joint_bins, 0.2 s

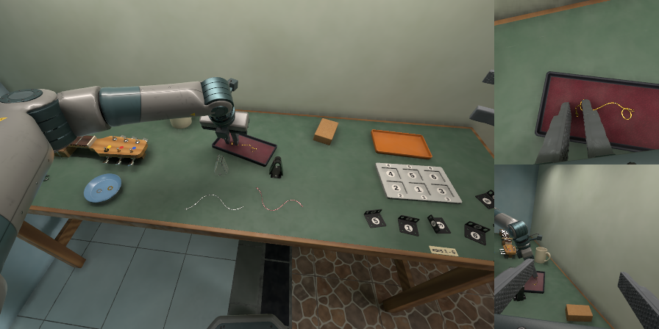R joints -4 54 44 111 123 -69 135, 501 -469 312, 65 75 -7, 76 -65 7, 128. L joints 82 22 -92 98 -121 75 67, 697 30 23, 41 -9 -91, -22 -98 0, 18. Torso joints 635. Camera 132 -5 556, 65 -2 -76, -3 -100 0

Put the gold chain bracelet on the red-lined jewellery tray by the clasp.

128 128 128 128 128 128 128 255 128 128 128 128 128 128 128 36 128
